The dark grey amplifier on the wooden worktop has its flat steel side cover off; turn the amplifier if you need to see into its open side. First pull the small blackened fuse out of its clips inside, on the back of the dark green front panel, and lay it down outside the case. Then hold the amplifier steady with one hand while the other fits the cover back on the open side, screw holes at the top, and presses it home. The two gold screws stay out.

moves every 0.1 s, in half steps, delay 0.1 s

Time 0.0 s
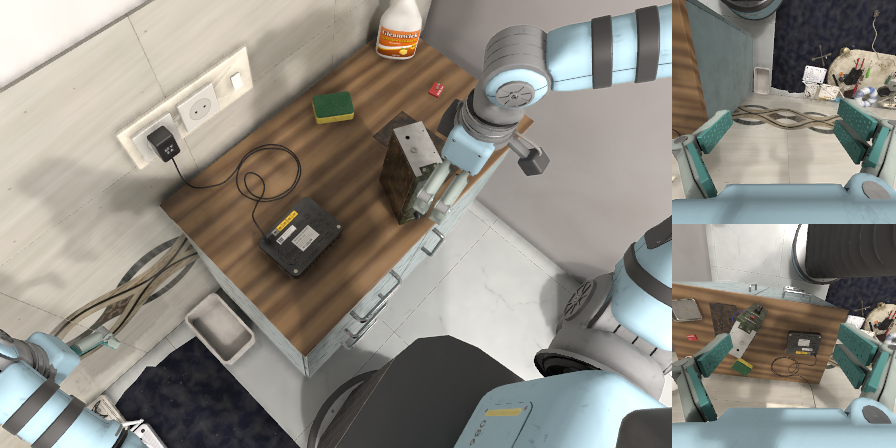C567 R550644323500600500442500419120e603560308 L418678256500600500442500419120e464639222

hold
R500494500 L500494500
R500480500e500482500 L500480500e500480500
R501466498e499464502 L501466498e500466500
R501458498e498454504 L501458498e501456498
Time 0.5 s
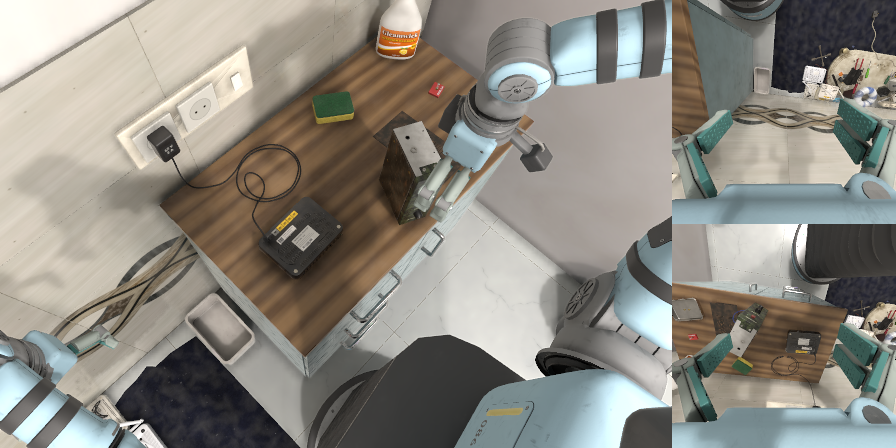C567 R550639323500600500442500419120e603556308 L418674256500600500442500419120e464635222

R501466498e498462504 L501466498e500464500
R500482500e499480502 L500482500e500480500
hold
hold
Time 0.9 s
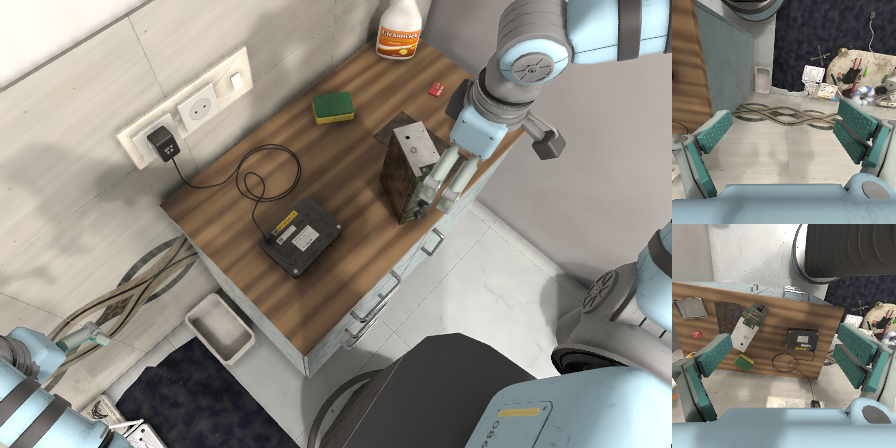C567 R550634323500600500442500419120e602551308 L418669255500600500442500419120e464630222

hold
hold
hold
hold
R504502505
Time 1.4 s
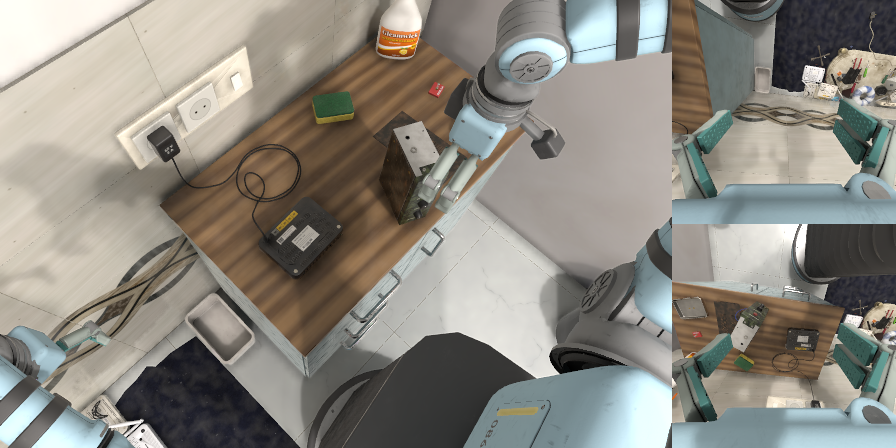C567 R550634323500600500442500419120e602551308 L418669256500600500442500419120e464630222

R511506514
R517512524502502501500
R522520536504506502500
R524528546504508502500
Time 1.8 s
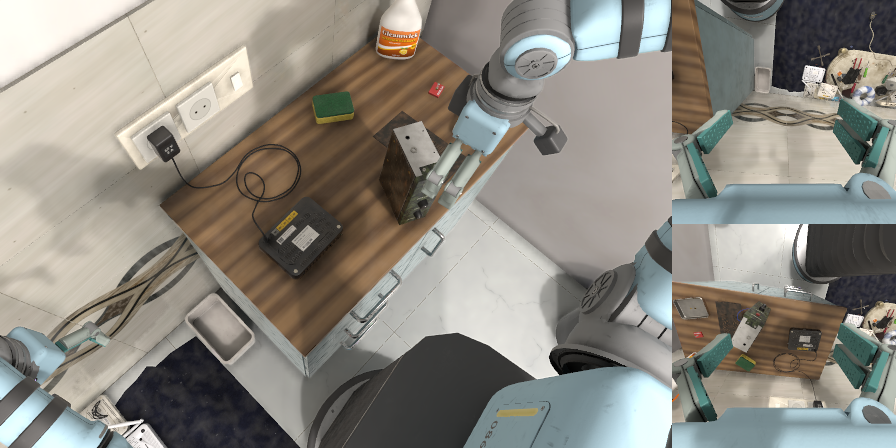C567 R553637327499600500441500420120e609560315 L418669256500600500442500419120e464630222

R523538552505510503500
R521548556509514505500
R518556557512518504500
R512564556512524504500
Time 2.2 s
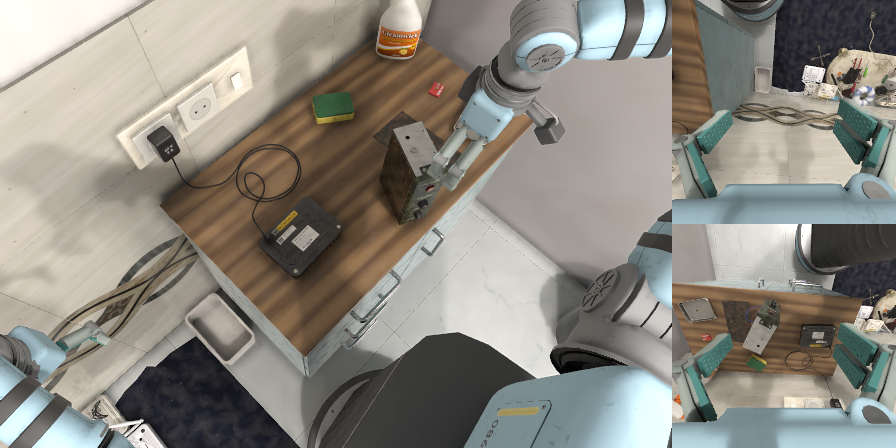C567 R557646339495600503434499425120e619584326 L418669256500600500442500419120e464630222

R506568553512528504500
R501570546512530504500e506636519
R496570534512532504500e493640510
R491568522509534505500
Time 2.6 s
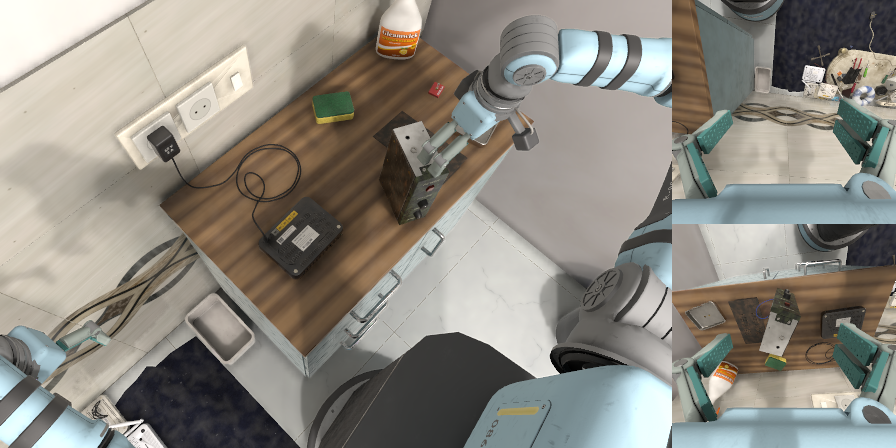C567 R558661350492599511420500441120e620613331 L418669256500600500442500419120e464630222

R489560512505530503500
R488550505504526500500
R488540501504522500500
R491528500502516501500
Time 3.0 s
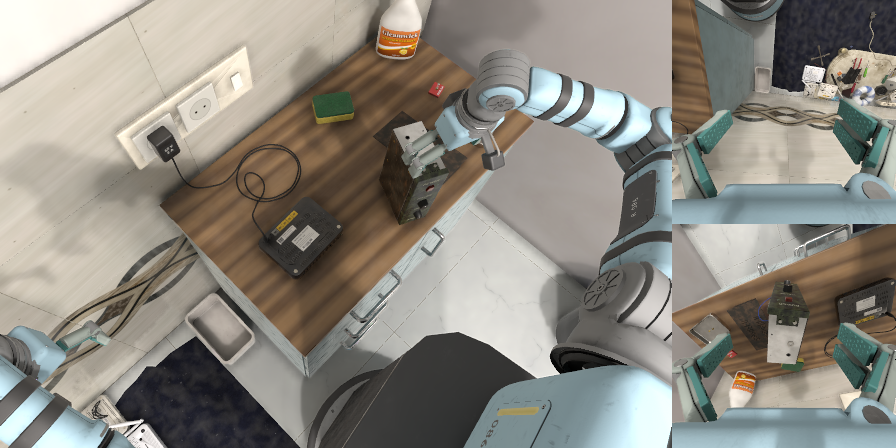C567 R556674352493599515409500459120e615634329 L418669256500600500442500419120e464630222

R494514499502510501500
hold
R501500498500500500500
hold
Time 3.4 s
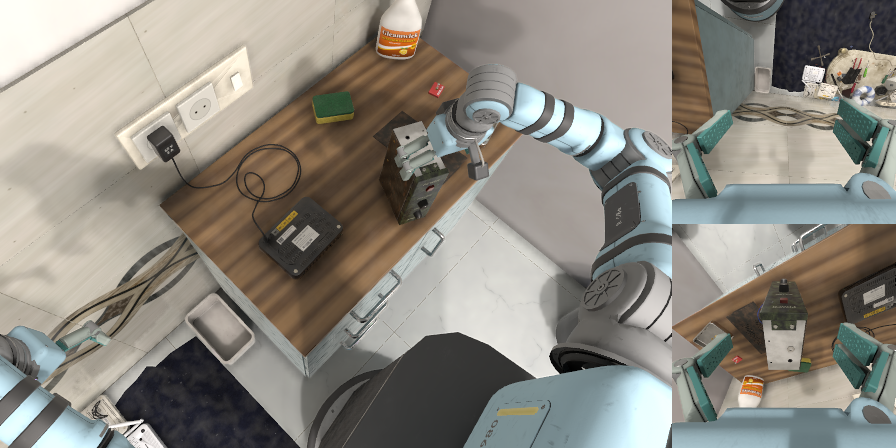C567 R554676352494598516406500465120e614637328 L418669256500600500442500419120e464630222

hold
R499506497502500501464
R500514496
R502524496504500500500
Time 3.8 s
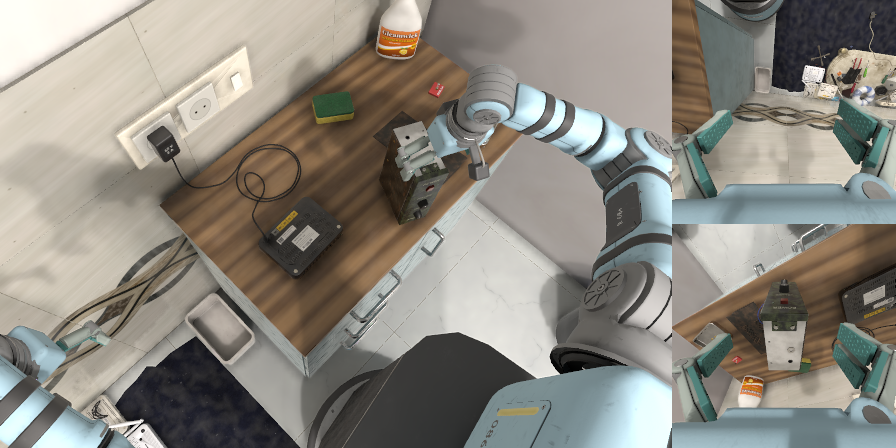C567 R555678352494598517406500465111e615637328 L418669256500600500442500419120e464630222

R503534495508500502500
R502540492507498504500
R503542495505498503500
R502536496504500502500
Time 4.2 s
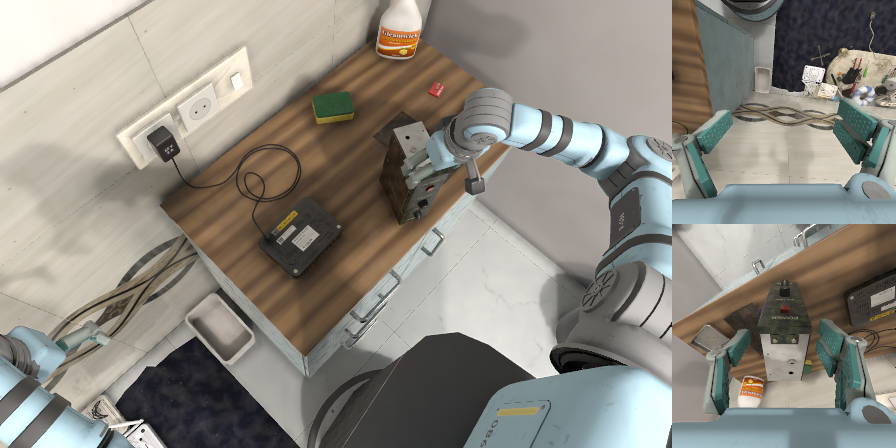C567 R555686351492597521407500464084e618639325 L418669256500600500442500419120e464630222

R501528498
R499520497502500501500
R499512497
R500504500
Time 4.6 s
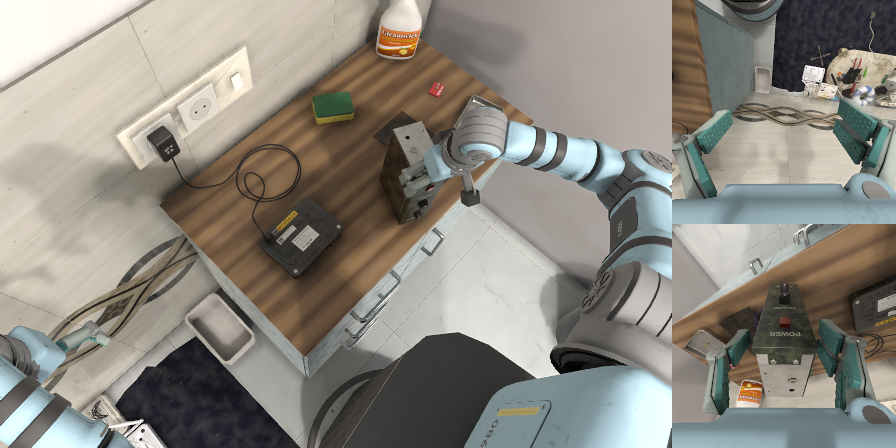C567 R555692351491597523407500465084e618643323 L418669256500600500442500419120e464630222

hold
hold
R500500500500500500460
R500500500500500500460
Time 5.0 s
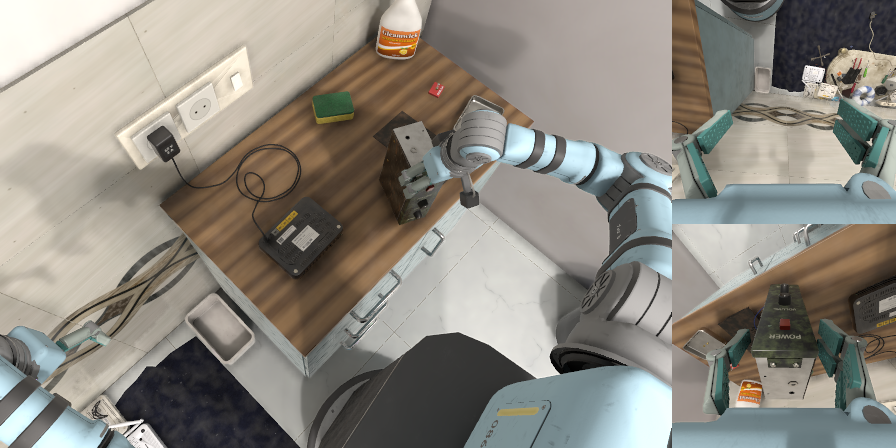C567 R555692351491597523407500464083e618643323 L418669256500600500442500419120e464630222

R501500498500500500460
R501500498500500500460
R501500498500500500460
R501500498500500500460
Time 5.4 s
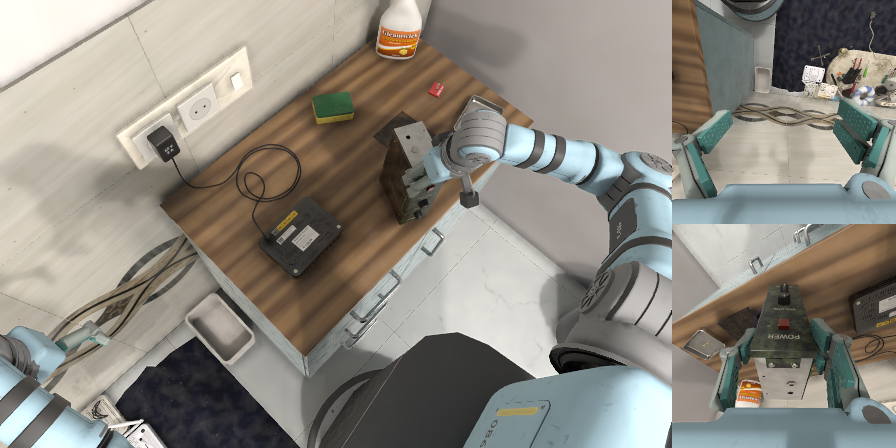C567 R555692351491597523407500464066e618643323 L418669256500600500442500419120e464630222

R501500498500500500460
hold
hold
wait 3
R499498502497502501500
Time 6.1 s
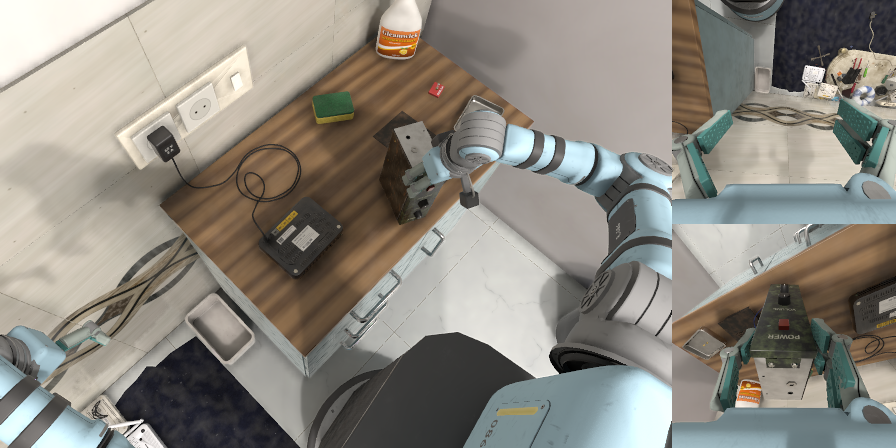C567 R555692351492597523407501464066e618643323 L418669256500600500442500419120e464630222

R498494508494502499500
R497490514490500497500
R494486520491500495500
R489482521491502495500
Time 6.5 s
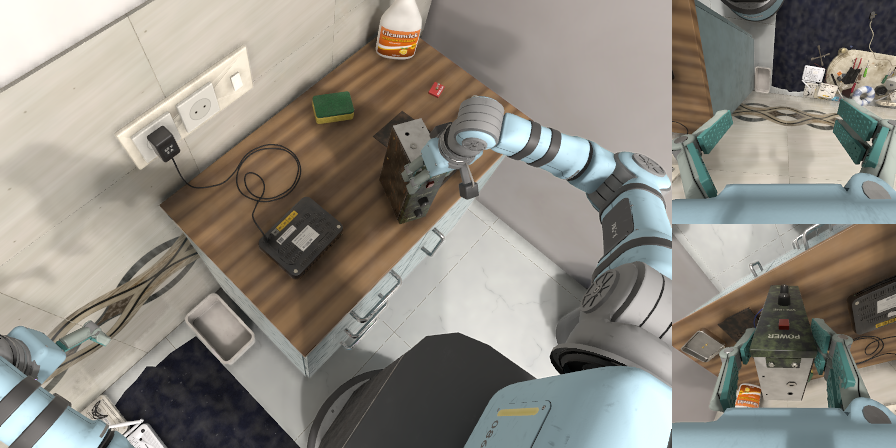C567 R554690354493598517407500464067e613646324 L418669256500600500442500419120e464630222

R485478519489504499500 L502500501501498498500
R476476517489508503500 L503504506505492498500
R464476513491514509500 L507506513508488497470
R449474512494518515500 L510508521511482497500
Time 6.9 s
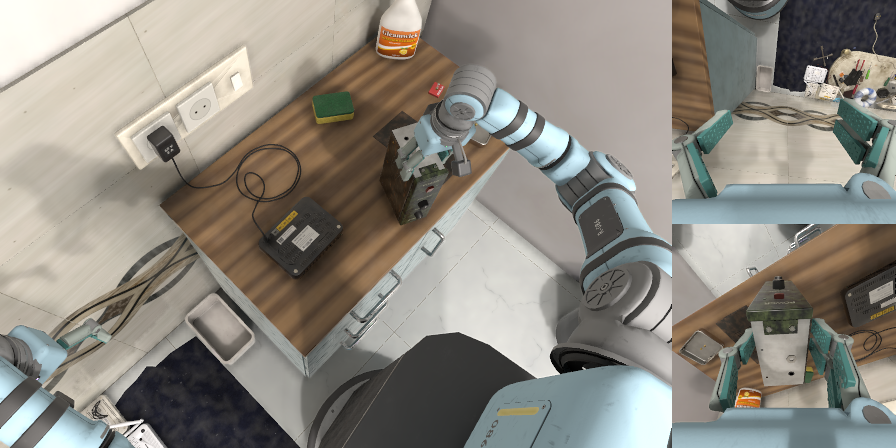C567 R549685357492599508405495470067e603649326 L419670257501600503446503416120e464631222

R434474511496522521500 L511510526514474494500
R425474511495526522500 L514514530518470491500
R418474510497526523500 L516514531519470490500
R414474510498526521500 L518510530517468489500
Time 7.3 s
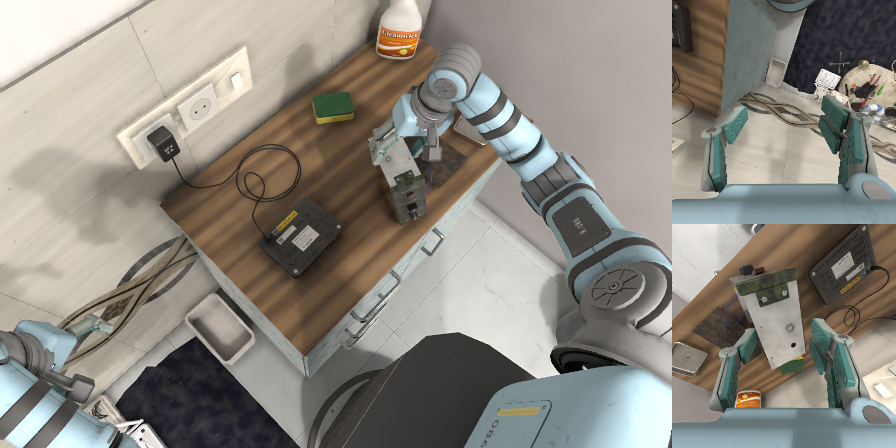C567 R533679360478597507403479489062e589652327 L422672264504599516466516408090e466635221

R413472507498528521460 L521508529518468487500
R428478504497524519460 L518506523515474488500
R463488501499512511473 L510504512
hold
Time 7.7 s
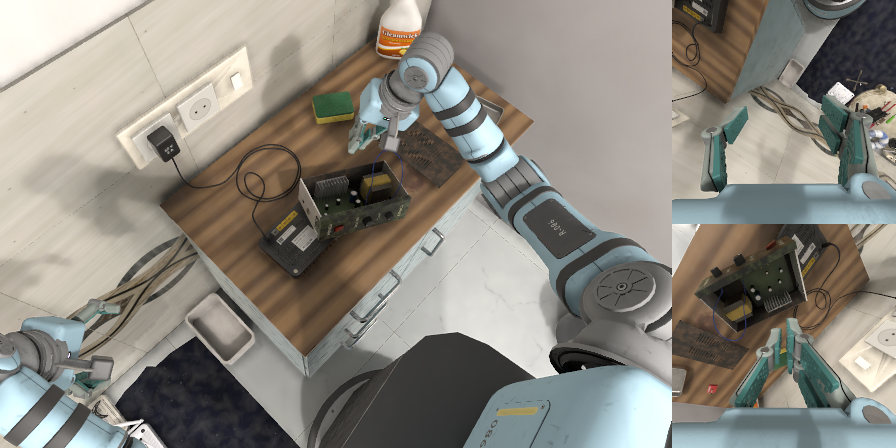C567 R519675361468595508405468505000e577653326 L425674269508596526485527405090e467638220

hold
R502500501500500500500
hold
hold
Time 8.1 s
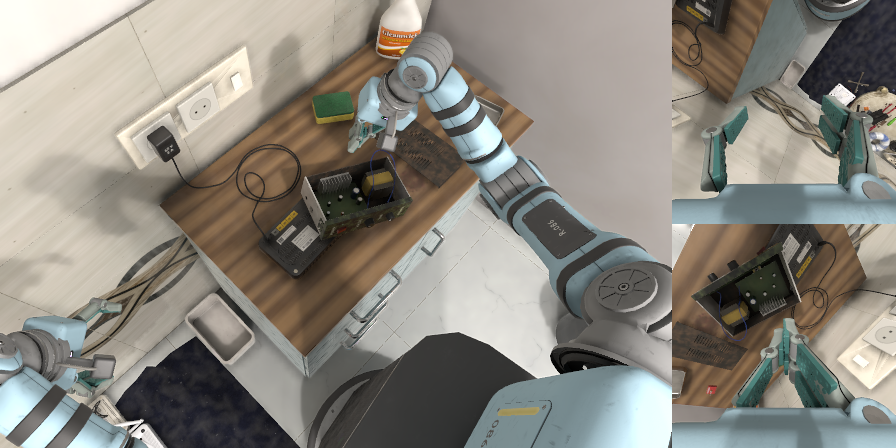C567 R519675361468594508405468505000e577653326 L425674269508596526484527405090e467638220

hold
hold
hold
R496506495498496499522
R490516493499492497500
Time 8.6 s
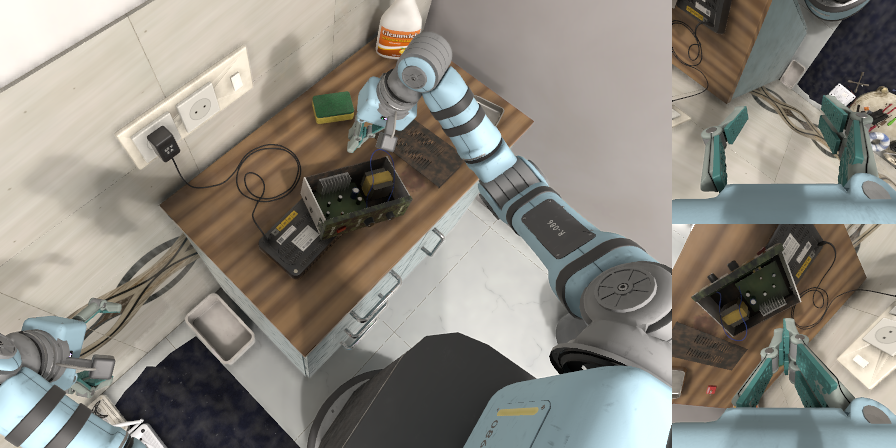C567 R519675361468594508405468504000e576654325 L425674269508596526484527405090e467638220

R481528488498486495500 L500500500
R474538484495478493500
R465548480495472493500
R463556476496470491500
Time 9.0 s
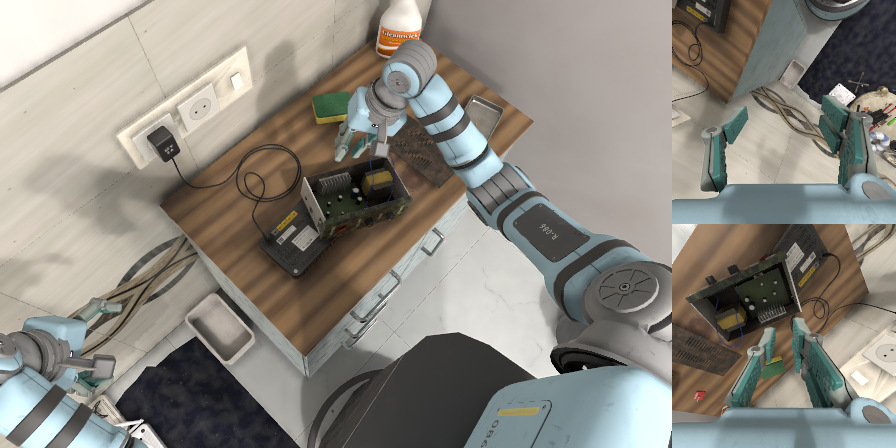C567 R514682358472596501404472493022e569656322 L425674269508596526484527405090e467638220

R461560475494468490500
R462558478494468490500
R465550480496472491500
R471542483497476494500
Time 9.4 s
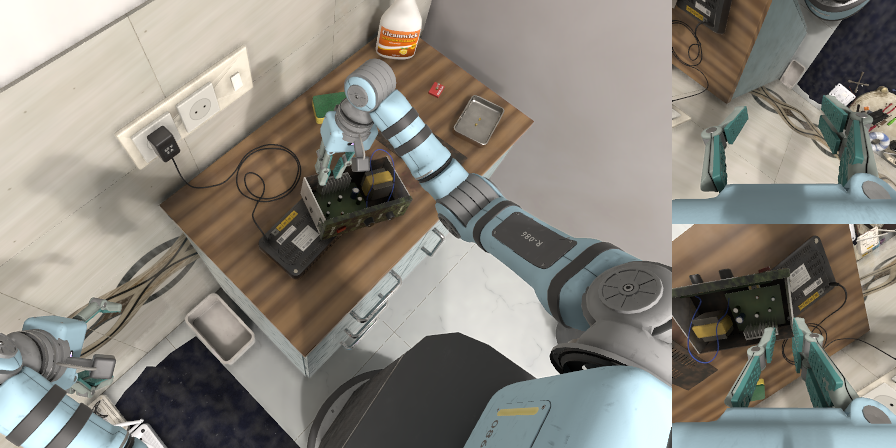C567 R506695353480597489407478471022e556655318 L425674269508596526484527405090e467638220

R480532487498482495500
R488518492499490497500
R494508495501494498500
hold
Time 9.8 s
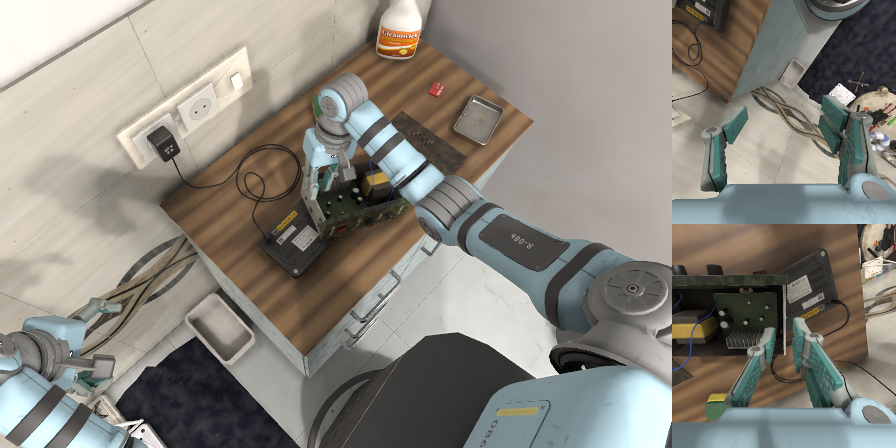C567 R502701351485598485410480461022e551654316 L425674269508596526484527405090e467638220

R500500500502500501500
hold
hold
R500506500500502500496
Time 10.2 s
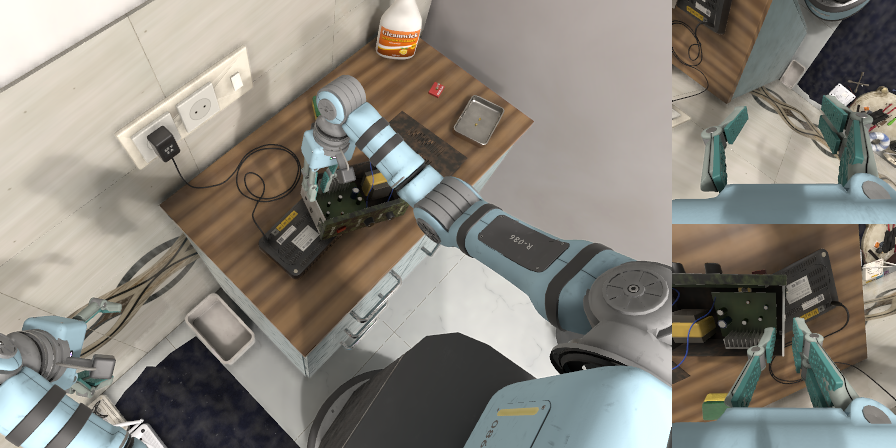C567 R502701350485598486410481460022e552654316 L425674269508596526484527405090e467638220

R498514499
R496522498497500501500
R496528498
R496534495
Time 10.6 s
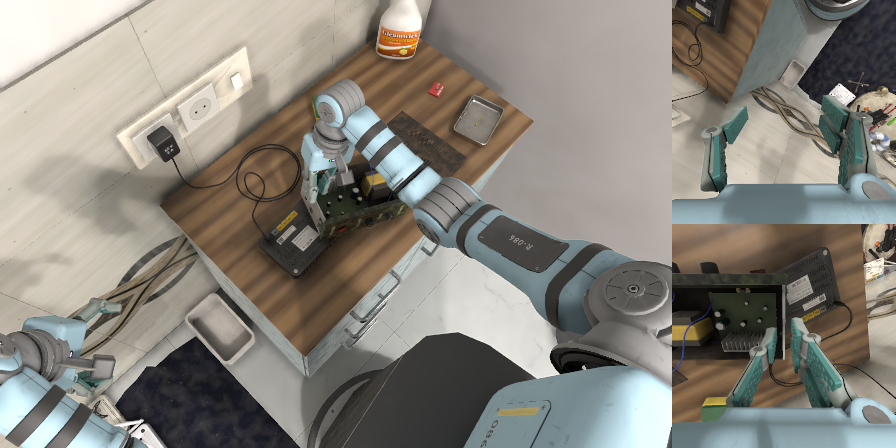C567 R501705350485598485410480461018e551654316 L425674269508596526484527405090e467638220

R494536495500500500500
R494532495
R496528495
R497520496
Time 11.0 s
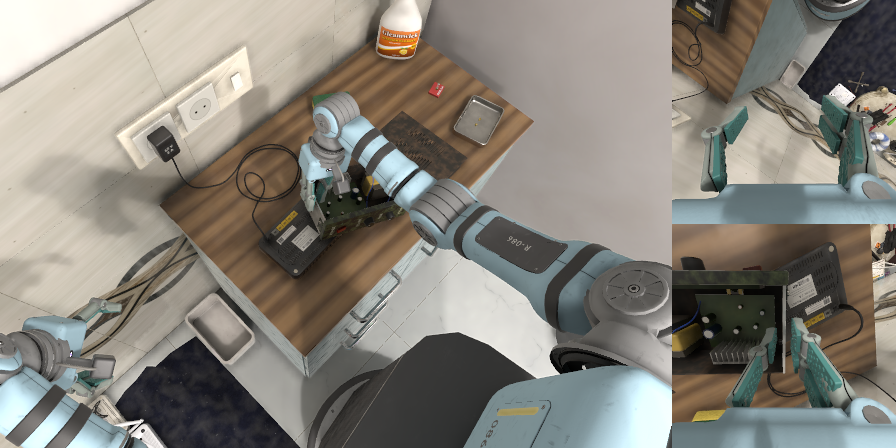C567 R500713349485598484410480461018e549654314 L425674269508596526484527405090e467638220

R498512499
hold
hold
R500500500500500500482
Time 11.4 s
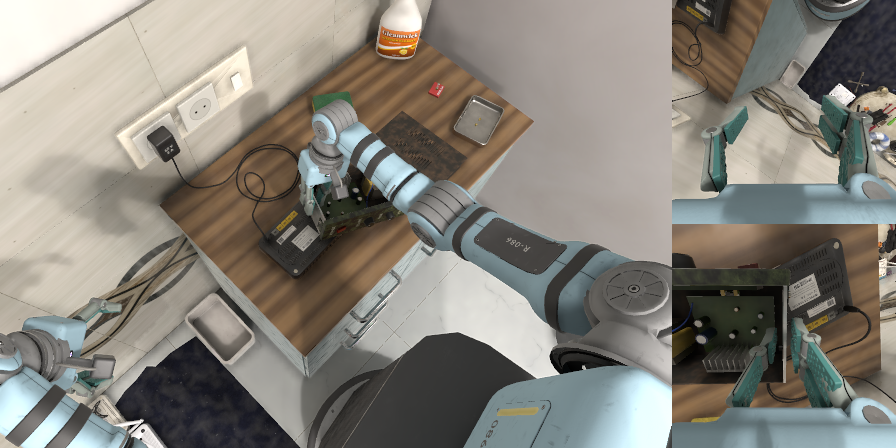C567 R500715349485598484410480461018e549654314 L425674269508596526484527405090e467638220

hold
hold
hold
hold
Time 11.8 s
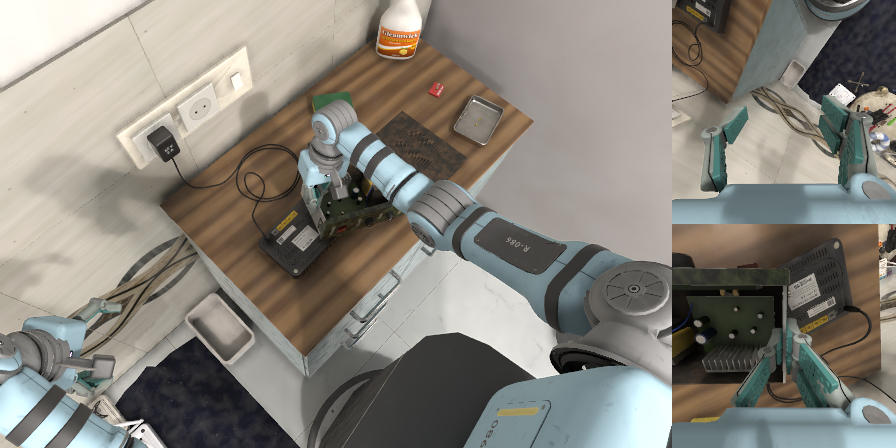C567 R500715349485598484410480461003e549654314 L425674269508596526484527405090e467638220

hold
hold
hold
R502494501498500504500
R504488502497500505500
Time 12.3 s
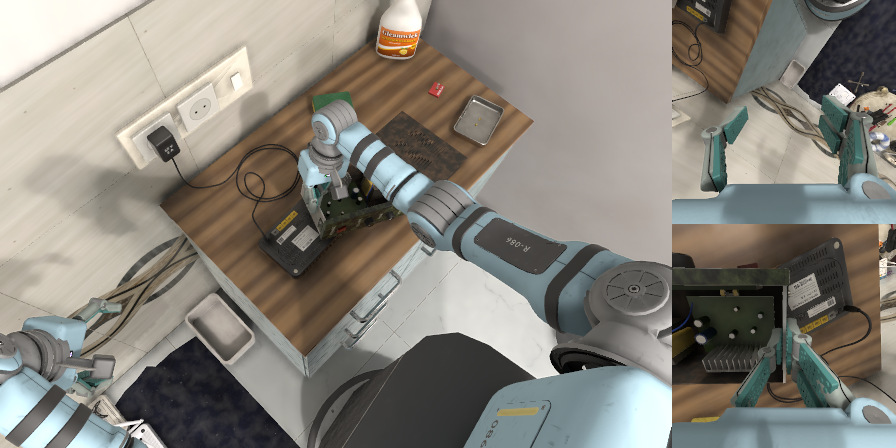C567 R500715349484597484410479461003e550654314 L425674269508596526484527405090e467638220

R507482504495500509500
R511476506494500512500
R514470507493500514500
R516464508492500516500
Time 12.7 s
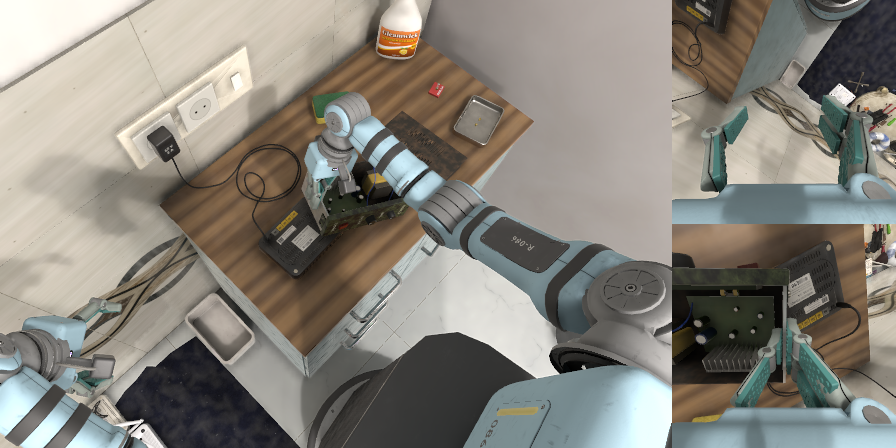C567 R502710350475595481412469463003e556656316 L425674269508596526484527405090e467638220

R513460509493500514500
R510460507494500511500
R502456505496500507500
R500454504
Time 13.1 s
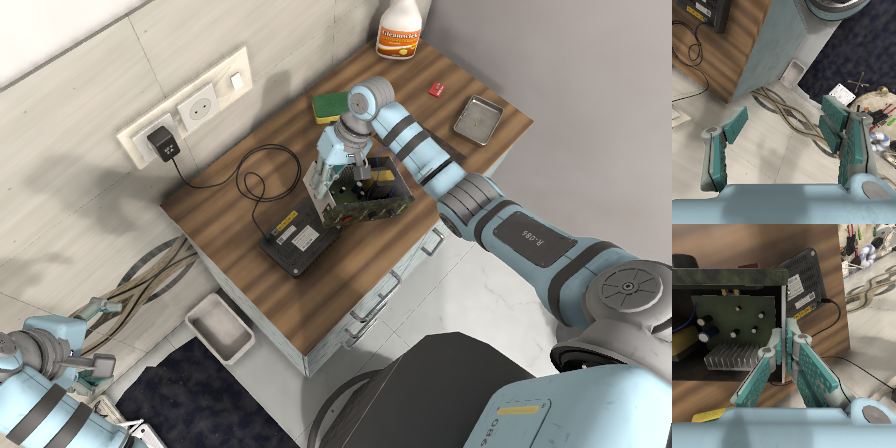C567 R503702352465590476416458466003e562656320 L425674269508596526484527405090e467638220

R498454504
R496460503
R499466502
R500476500
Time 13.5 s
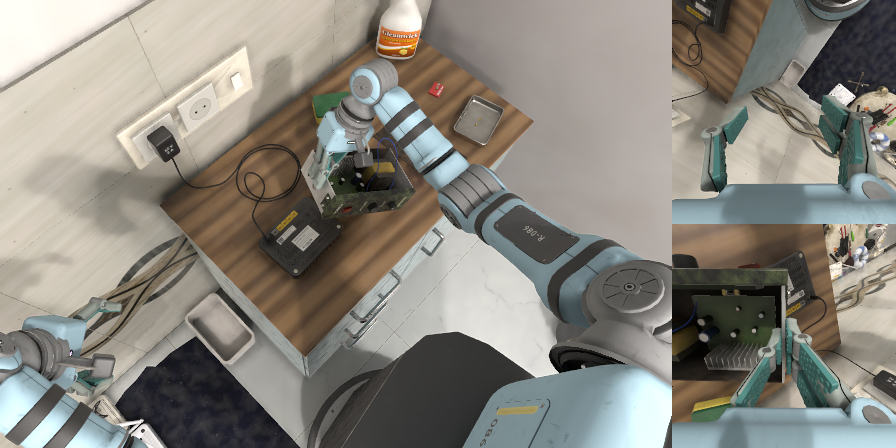C567 R503694353465591476416458466003e561653322 L425674269508596526484527405090e467638220

R500486500
hold
hold
R503496499503500495500
hold
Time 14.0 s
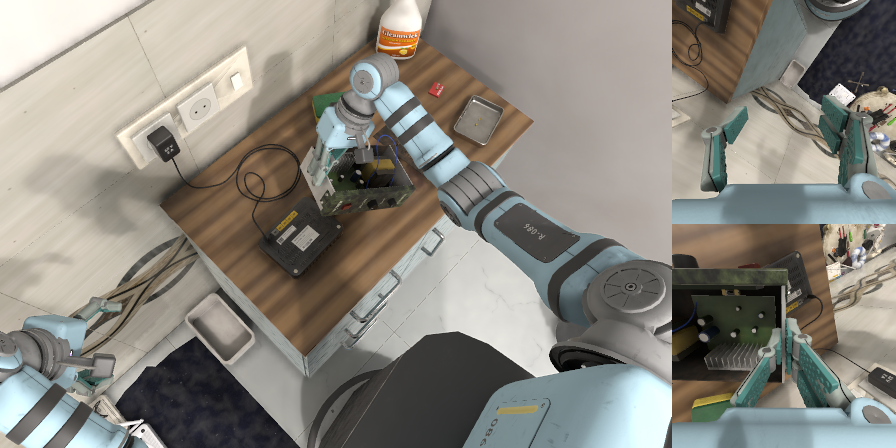C567 R503693353465590476416458466003e561653322 L425674269508596526484527405090e467638220

R502494496503500495500
hold
hold
hold
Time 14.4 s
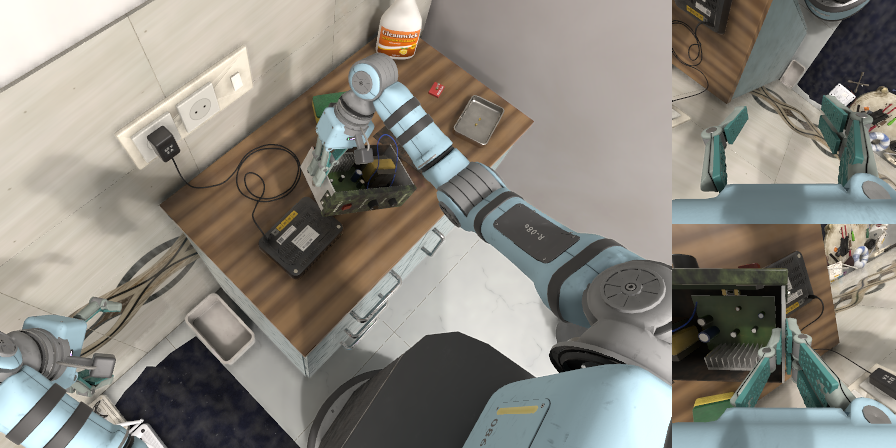C567 R503693353465591476416459465003e561653322 L425674269508596526484527405090e467638220

R503494499501500494500
R496494500503500495500 L503502499501496498500
R487494500506502497500 L506504501503492495500
R471492499509506496500 L512508504505486487500
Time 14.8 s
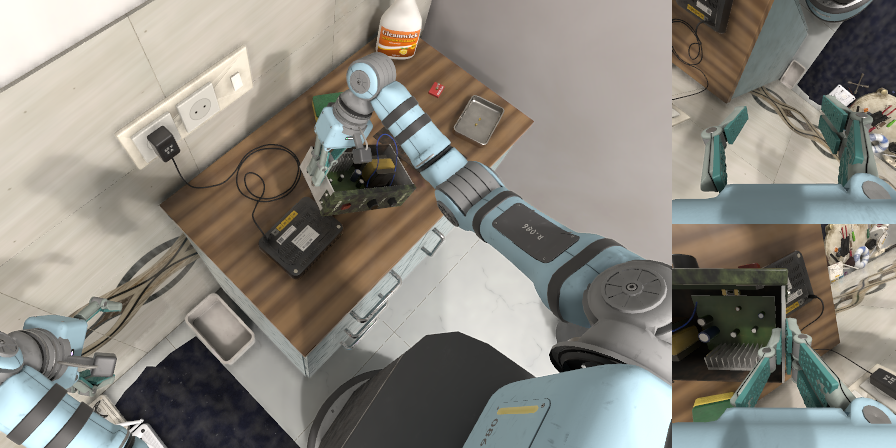C567 R501693353466591478415460465003e559652321 L426675269509596527488528405090e467639220

R454488497511512497500 L517512506508476480500
R438486493511516497500 L524514510509468473500
R427484489512522495500 L529518513510464467500
R421484484509526491500 L531520514511460461500
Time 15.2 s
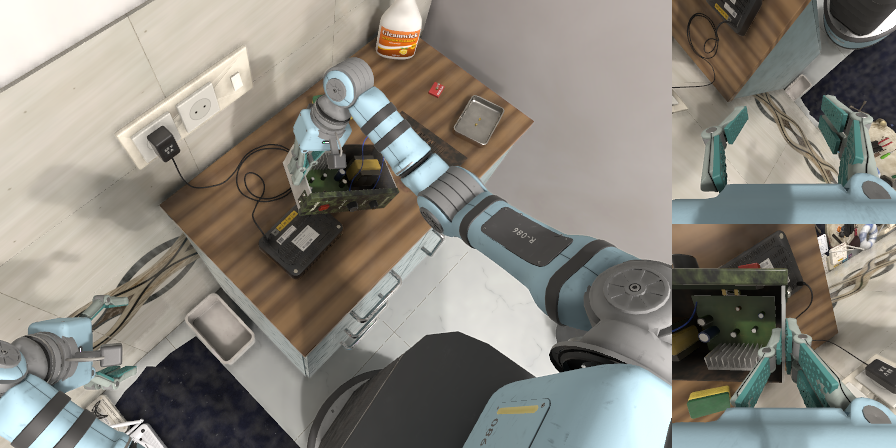C567 R489692353466593488411464474003e549651317 L431678272520591536515534407090e467642218

R419482478506530492500 L531518514512458459500
R423480471505532491500 L531516514510460458500
R428478465505530491500 L531516514508462459500
R431478460504528493500 L529514513508462459500
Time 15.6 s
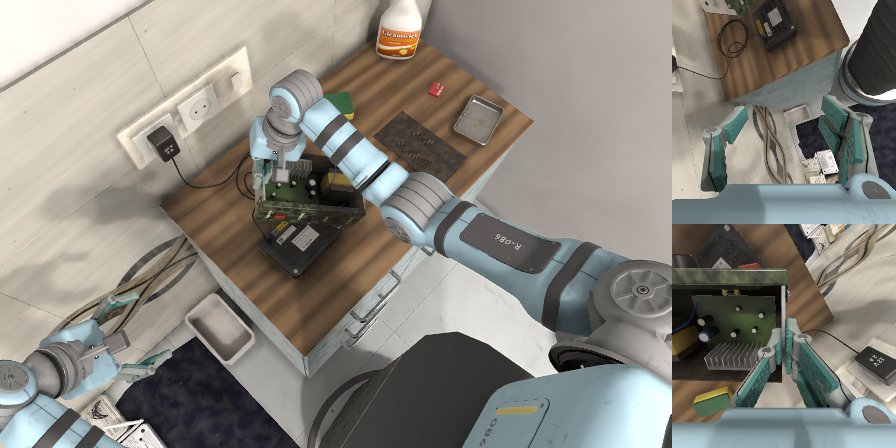C567 R471689347470595497405469495003e535643310 L437682276533580550552529420090e468647214

R432478454503526495500 L531514514507462456500
R435478446501524494500 L531514514505464455500
R440480442500524496500 L528512515505466455500
R448480439497522496500 L525512513506466454500
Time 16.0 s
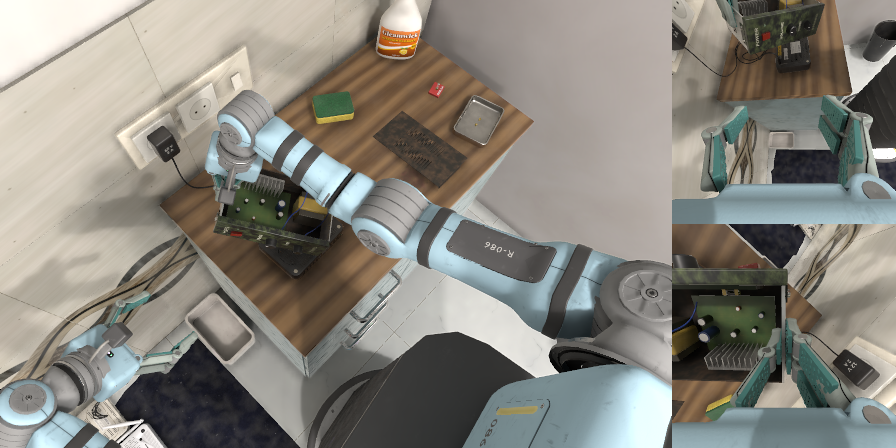C567 R457686337471596504405471514003e524635302 L443685280541565564579510439090e470653211

R458484442495518497500 L526510511504466453500
R472486454495512497500 L526510511504468453500
R483488467496508498500 L526510511504468453500
R495490479497504496500 L524510510501470454500
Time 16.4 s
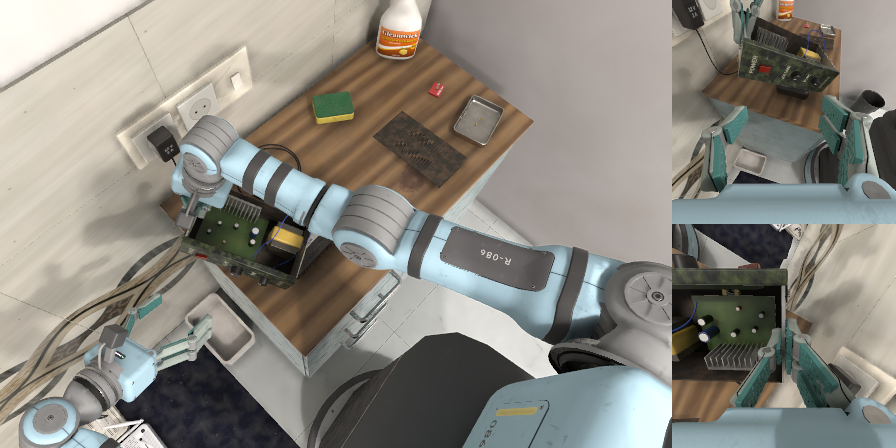C567 R448684327470595504408470525003e520629298 L449688283544548576590480461090e474660207

L524508510502472452500
L522508509502472452500
L521508511502472449500
R506494497498500495500 L521506511502474449500
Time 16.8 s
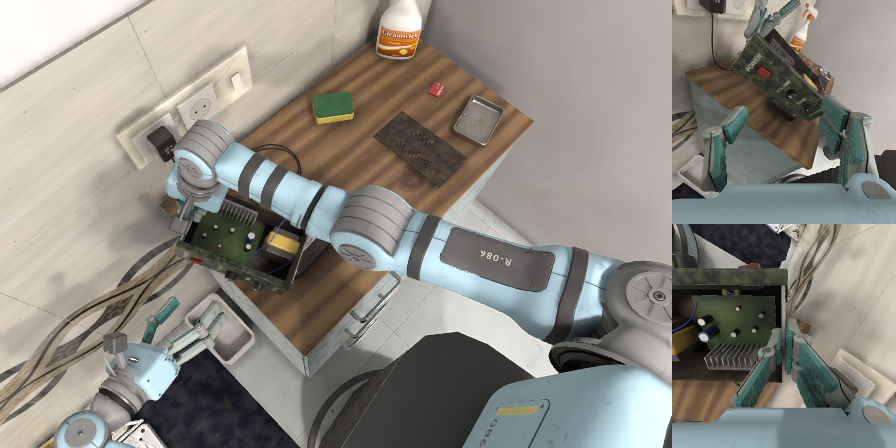C567 R448684326470595504408470526003e519628297 L453690286541531586582447480090e480666204

R506494497497500494500 L520506508503476450500
L520506508503476450500
L518508509502478449500
R510492494 L516506508502478452500
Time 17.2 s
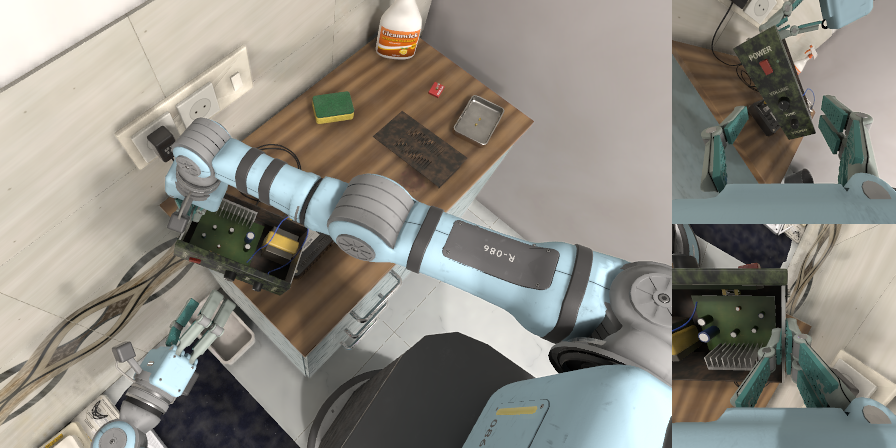C567 R448684327471596503408471526003e518622298 L457692288534515593558419492090e487671201

L513504505501482458500
L512504502501486467500
L508504502502490479500
L504502500502494488500
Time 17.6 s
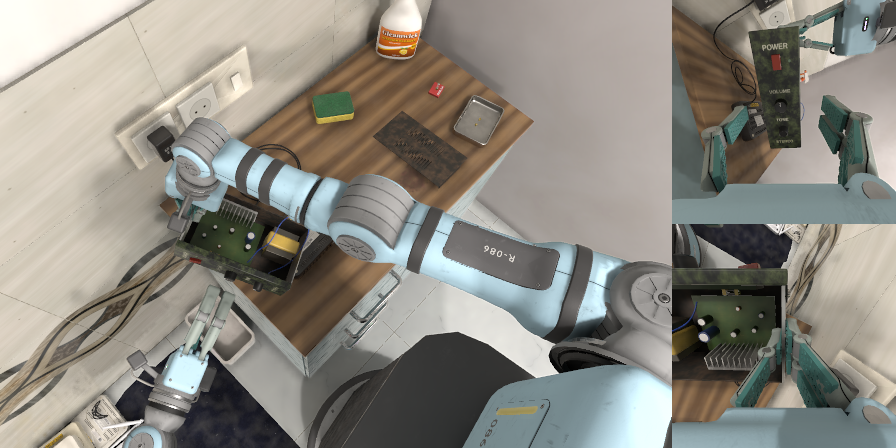C567 R448684326471596503408471526003e518623298 L459693289526506596536407496090e492674200

hold
hold
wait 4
L504498497
hold
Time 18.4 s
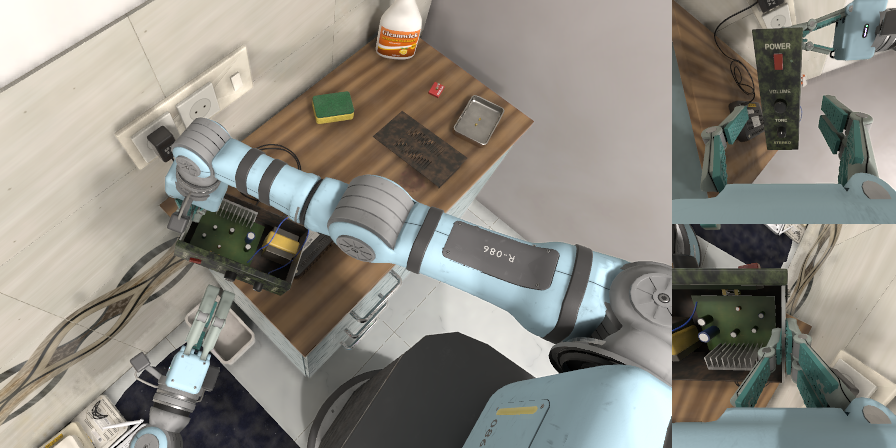C567 R448684326471596503408471526003e518623298 L459693289525505597534406496090e493675200

hold
L503500504500500500488
L504500513
L506502523501502498500
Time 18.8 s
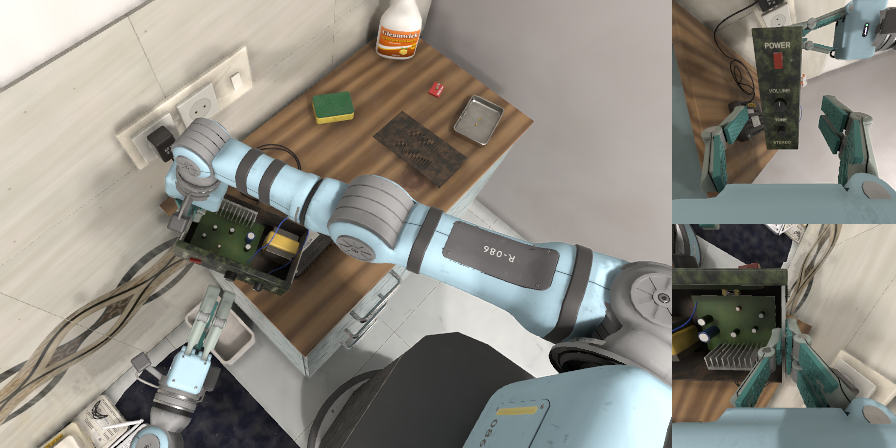C567 R448684326471596503408471526003e518623298 L460693290525505597534406496087e493674201

L507504530
L508506536499500497500
L509504539
L509502534
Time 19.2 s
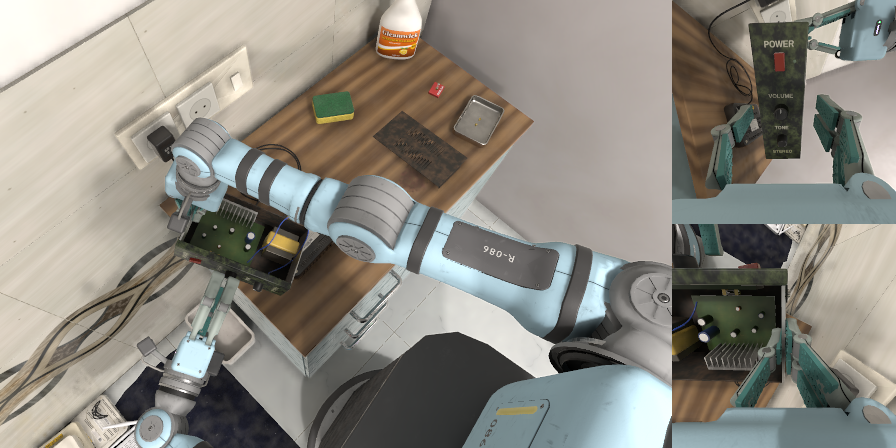C567 R448684326471596503408471526003e518623298 L461694297526504596532405495078e491671208

L508502524500500500500
L503500515
L503500508
hold
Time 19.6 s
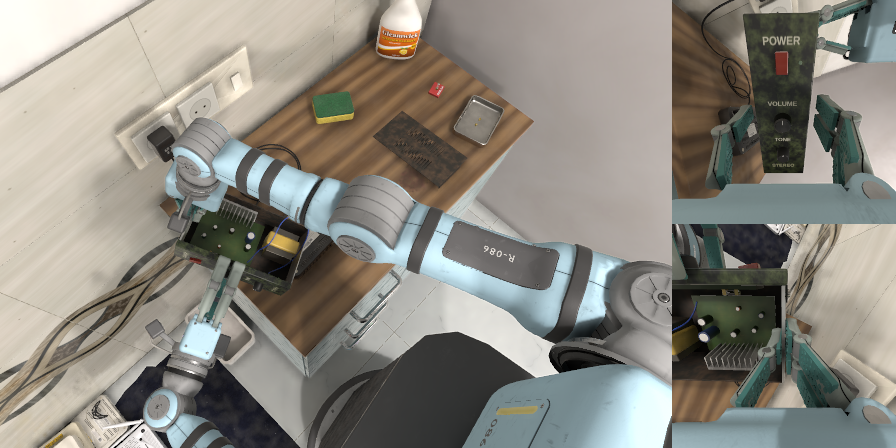C567 R448684326471596503408471526003e518624298 L462694303526504596532405495078e490668211

hold
hold
L501498498500500500460
L501498498500500500460
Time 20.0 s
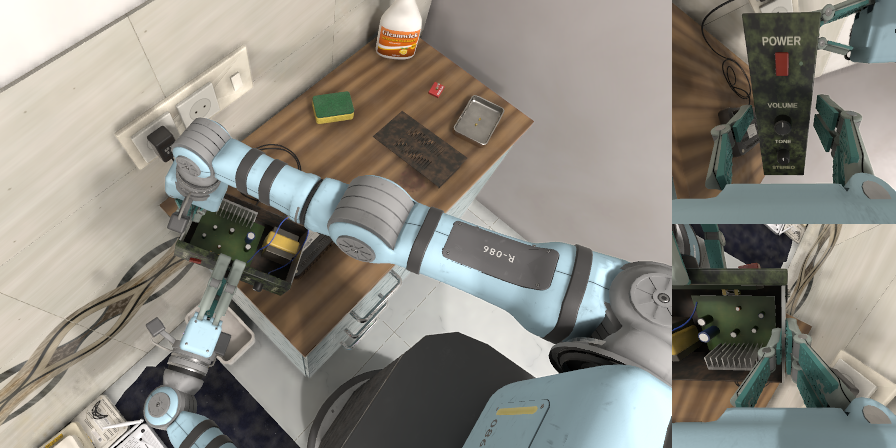C567 R448684326471596503408471526003e518624298 L463695303526504596532405495075e490668211

L501498498500500500460
L503498499500500500460
L503498499500500500490
L501498498500500500490
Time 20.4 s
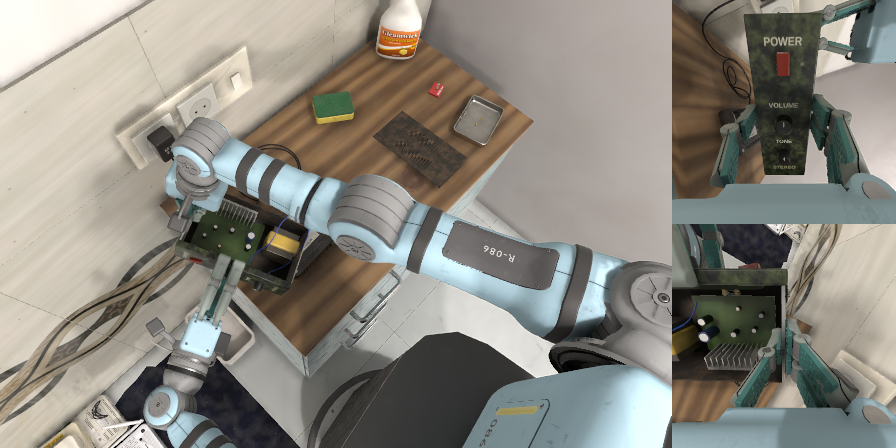C567 R448684326471596503408472526003e518623298 L463695303526504597532405496065e490669211

L501498498500500500490
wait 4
L502498501500500500510
L502498501500500500505
hold
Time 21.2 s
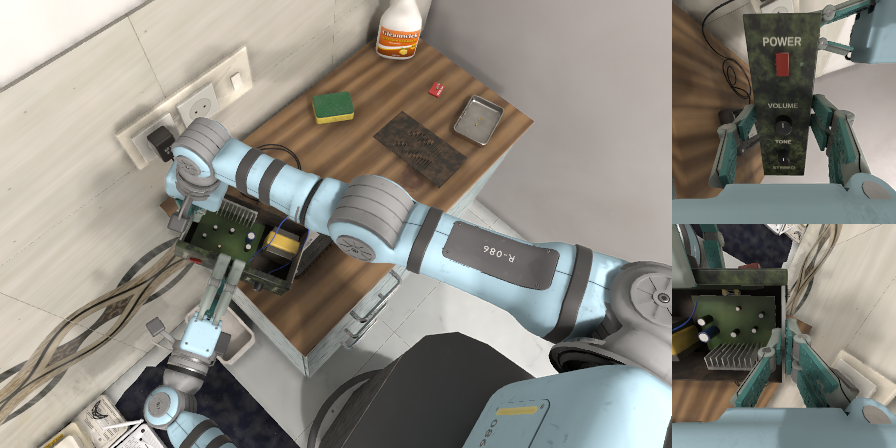C567 R448684326471596503408471526003e518624298 L463694303526504597532405496074e490669211

hold
L500500496
L501498494
L501498494502500501460
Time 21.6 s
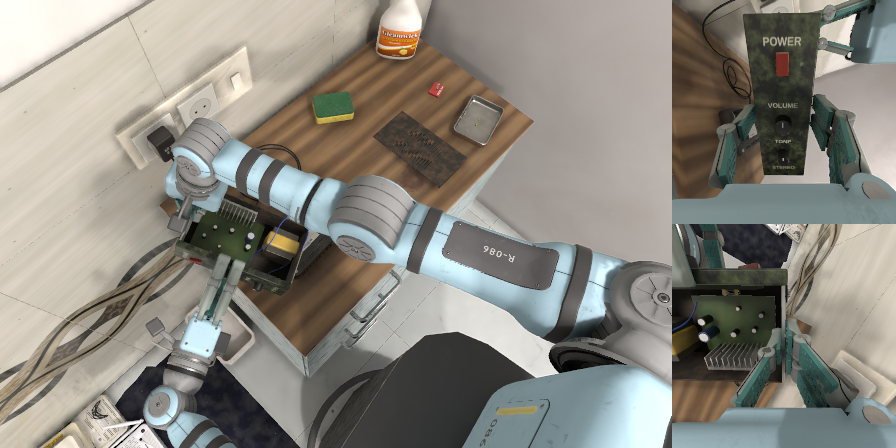C567 R448684326471596503408471526003e518624298 L462695302526505597532405496070e490669211

L501498498502500501460
L501498498500500500460
L501498498500500500490
L501498498500500500490
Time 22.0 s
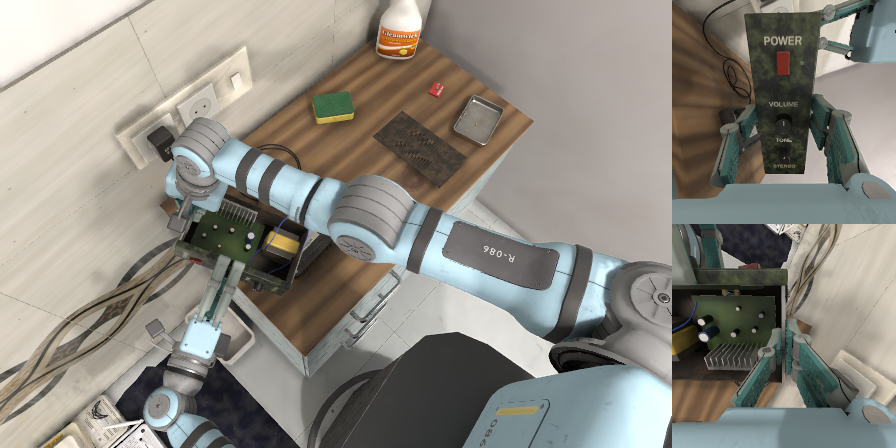C567 R448684326471596503408472526003e518623298 L462695302526504597532405496065e490669211

L501498498500500500490
L501498498
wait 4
R507498495499500502514
hold
R506500497501500498500
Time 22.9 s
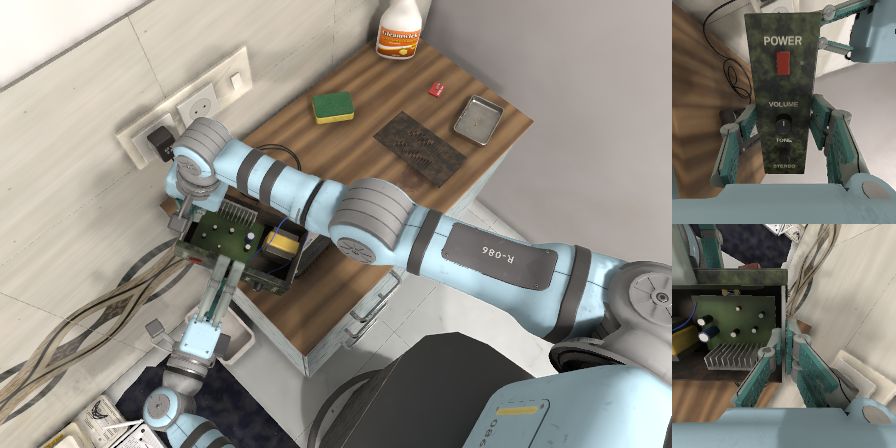C567 R448684326469595502408470526010e520630297 L462695302526506596533405498065e491669211

hold
hold
hold
hold
